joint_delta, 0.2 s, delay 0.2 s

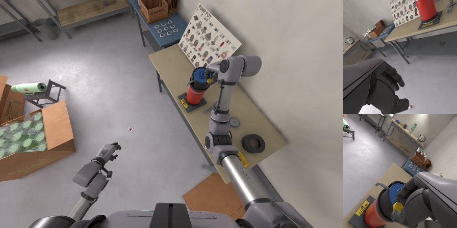R joints 38 -3 97 14 -102 -21, 610 -200 399, 0 0 -100, 87 49 0, 16, tips 15 30 125, 22 61 125, 5 62 125, -12 43 56, -28 40 51. L joints -53 35 131 7 -38 22, 230 340 173, 0 0 -100, -99 15 0, 26, tips 15 -26 124, 22 -67 125, 5 -68 125, -11 -40 66, -27 -38 60. Torso joints 558. Base. Camera 215 1 924, 35 1 -94, 2 -100 0

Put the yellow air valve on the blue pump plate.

R618490253488631478485t502514496i499492498m500493497r500500500l500500500 L499501500500500501500t500499500i500500500r500500500l500500500 B500500500
